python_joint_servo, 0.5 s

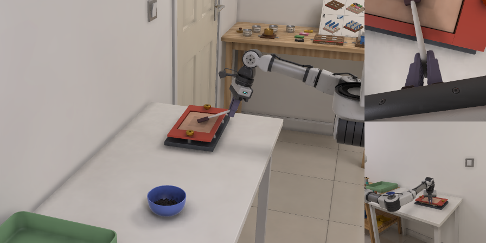R joints 92 85 -79 90 94 -85 -30, 678 -382 73, 28 15 -95, 46 -89 0, 8. Torso joints 567. Base. Camera 276 1358 825, 30 -86 -41, -95 -33 0
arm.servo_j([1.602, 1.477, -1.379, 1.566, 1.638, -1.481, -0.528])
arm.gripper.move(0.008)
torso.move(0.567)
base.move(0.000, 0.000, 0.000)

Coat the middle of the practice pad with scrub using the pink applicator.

arm.servo_j([1.565, 1.522, -1.394, 1.442, 1.650, -1.508, -0.604])
arm.gripper.move(0.000)
torso.move(0.562)
